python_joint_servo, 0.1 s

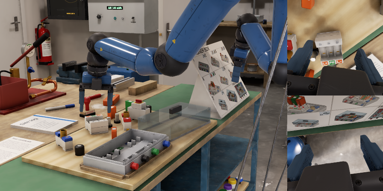R joints 49 -9 130 0 -104 -56, 304 -469 166, 20 -22 -95, 11 -96 25, 94. L joints -15 32 68 -2 -93 141, 629 79 114, 11 0 -99, 80 59 9, 83. Torso joints 745. Base. Camera -200 1155 498, 49 -83 -25, -86 -51 -1
right.servo_j([0.848, -0.153, 2.274, 0.001, -1.818, -0.980])
right.gripper.move(0.094)
left.servo_j([-0.256, 0.557, 1.180, -0.030, -1.632, 2.458])
left.gripper.move(0.083)
torso.move(0.745)
base.move(0.000, 0.000, 0.000)

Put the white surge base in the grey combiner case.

right.servo_j([0.848, -0.152, 2.272, 0.001, -1.817, -0.979])
left.servo_j([-0.293, 0.560, 1.168, -0.070, -1.580, 2.103])
